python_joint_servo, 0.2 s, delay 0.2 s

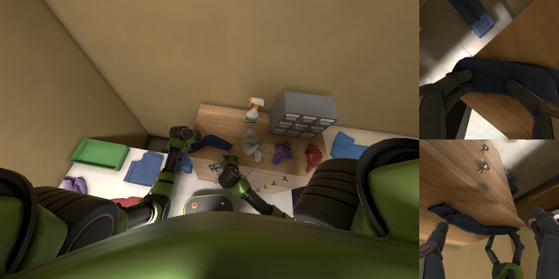R joints -43 -31 127 -47 -75 -68, 354 -88 238, 44 29 -85, -60 80 -3, 126, tips 0 -75 145, 12 74 146, -12 74 147. L joints -16 0 99 29 -71 132, 484 55 189, 0 0 -100, 49 -87 0, 54, tips 0 36 145, 12 -35 147, -12 -35 147. Torso joints 728. Base. Camera 95 -5 1015, 45 -4 -89, -8 -100 0
right.servo_j([-0.754, -0.547, 2.213, -0.821, -1.304, -1.179])
right.gripper.move(0.126)
right.move_thumb(0.000, -0.075, 0.145)
right.move_index(0.012, 0.074, 0.146)
right.move_middle(-0.012, 0.074, 0.147)
left.servo_j([-0.274, 0.001, 1.728, 0.502, -1.233, 2.307])
left.gripper.move(0.054)
left.move_thumb(0.000, 0.036, 0.145)
left.move_index(0.012, -0.035, 0.147)
left.move_middle(-0.012, -0.035, 0.147)
torso.move(0.728)
base.move(0.000, 0.000, 0.000)

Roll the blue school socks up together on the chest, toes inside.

right.move_thumb(0.000, -0.075, 0.146)
right.move_index(0.012, 0.074, 0.147)
right.move_middle(-0.012, 0.073, 0.147)
left.servo_j([-0.274, 0.003, 1.717, 0.504, -1.225, 2.302])
left.gripper.move(0.055)
left.move_thumb(0.000, 0.037, 0.145)
left.move_index(0.012, -0.036, 0.147)
left.move_middle(-0.012, -0.036, 0.147)
base.move(0.000, 0.000, -0.001)
